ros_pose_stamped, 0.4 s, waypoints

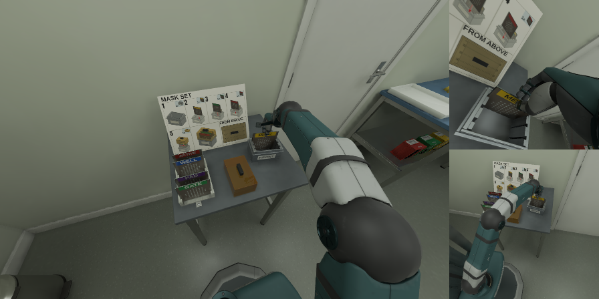R 319 671 136, 2 5 -100, 38 92 5, 6, tips 15 37 124, 23 58 125, 7 57 125. Base. Head 71 50. Camera -35 246 626, 21 61 -77, 95 -33 0
pose: {position: {x: 0.3195, y: 0.6715, z: 0.1363}, orientation: {x: 0.194, y: 0.981, z: 0.026, w: 0.005}}
gripper: {position: 0.0057}
thumb: {thumb_x: 0.0147, thumb_y: 0.0366, thumb_z: 0.1239}
index: {index_x: 0.0234, index_y: 0.0578, index_z: 0.1254}
middle: {middle_x: 0.0065, middle_y: 0.0568, middle_z: 0.1249}
base: {forward: 0.0000, left: 0.0000, turn_left: 0.000}
head: {pan: 1.238, tilt: 0.872}

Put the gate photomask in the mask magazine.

pose: {position: {x: 0.3157, y: 0.6685, z: 0.1655}, orientation: {x: 0.192, y: 0.981, z: 0.026, w: 0.005}}
gripper: {position: 0.0134}
thumb: {thumb_x: 0.0147, thumb_y: 0.0326, thumb_z: 0.1239}
index: {index_x: 0.0234, index_y: 0.0618, index_z: 0.1254}
middle: {middle_x: 0.0066, middle_y: 0.0620, middle_z: 0.1250}
base: {forward: 0.0002, left: 0.0000, turn_left: 0.000}
head: {pan: 1.237, tilt: 0.872}
